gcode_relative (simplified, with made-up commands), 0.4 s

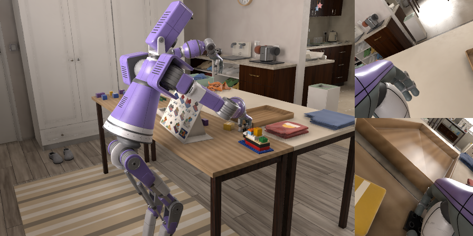R 622 -73 796, 0 0 -100, 97 22 0, 16, tips 17 25 107, 17 67 108, 6 44 71, -10 40 63. L 702 289 1114, 0 0 -100, -91 -41 0, 43, tips 15 -17 124, 24 -75 125, 6 -75 125, -10 -40 66. Base. Camera -704 -1502 1498, 49 82 -30, 85 -52 -3

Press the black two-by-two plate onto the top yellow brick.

T1 G91 G1 X-0.2 Y0.1 Z6.2 A0.0 B0.0 C0.0 S0.7
T1 M100 (middle) 0.0 0.1 -2.9
T1 M100 (ring) 0.0 1.1 -3.6
T2 G91 G1 X0.0 Y0.0 Z0.0 A0.0 B0.0 C0.0 S43.5
